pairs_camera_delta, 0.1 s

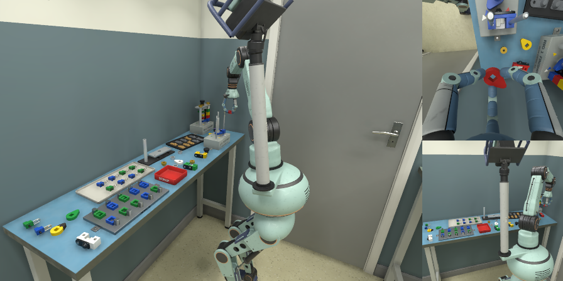R 133 -199 1632, -3 93 37, -47 -34 82, 31, tips 0 -23 146, 21 11 146, -20 11 146. Base. Camera 597, 3 -93 -36

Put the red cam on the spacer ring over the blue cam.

position x=-31 y=-21 z=-55 rotation rx=-0.5 ry=-1.6 rz=-0.6 grip=-15 thumb thumb_x=+0 thumb_y=+13 thumb_z=-6 index index_x=-19 index_y=-11 index_z=-10 middle middle_x=+19 middle_y=-9 middle_z=-9 | base forward=+0 left=+0 turn_left=+0.0
